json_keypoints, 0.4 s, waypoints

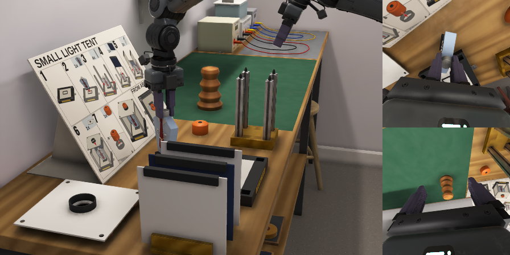R 366 -233 268, 37 1 -93, 0 100 1, 94. L 610 223 144, 0 0 -100, -68 -73 0, 23. Base. Camera 151 1441 606, 28 -89 -36, -95 -30 -1
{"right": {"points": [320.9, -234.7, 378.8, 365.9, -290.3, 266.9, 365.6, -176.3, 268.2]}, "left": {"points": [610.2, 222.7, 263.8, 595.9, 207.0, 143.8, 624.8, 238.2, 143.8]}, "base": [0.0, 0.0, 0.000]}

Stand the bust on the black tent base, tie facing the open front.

{"right": {"points": [321.3, -234.5, 378.7, 366.4, -290.0, 266.8, 366.2, -176.0, 268.2]}, "left": {"points": [605.0, 225.8, 309.7, 599.5, 217.5, 189.7, 611.2, 234.1, 189.7]}}
